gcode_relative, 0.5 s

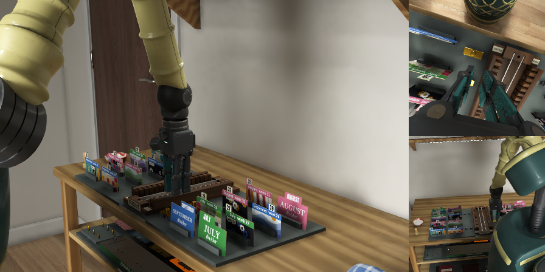R 597 -183 80, 1 1 -100, 36 93 1, 22. Camera -486 -1029 541, 80 56 -24, 57 -82 -2

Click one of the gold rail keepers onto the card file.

G91 G1 X-20.8 Y-14.1 Z-7.7
